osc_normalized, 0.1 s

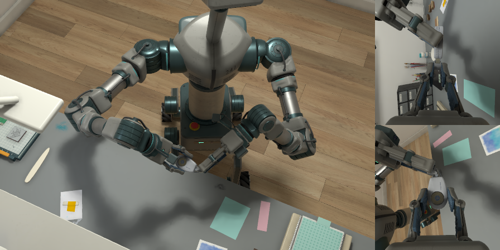R 585 -115 178, 1 66 -75, 76 -50 -43, 41. L 601 -50 179, 49 -77 -41, -34 26 -90, 13. Base. Camera 1230 -123 1361, -55 2 -84, 2 100 0

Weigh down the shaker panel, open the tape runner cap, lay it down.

[-0.004, -0.001, 0.000, -0.009, 0.004, -0.014, 0.34, -0.009, -0.003, 0.004, 0.039, -0.029, 0.104, 0.80, 0.000, 0.000, 0.000]
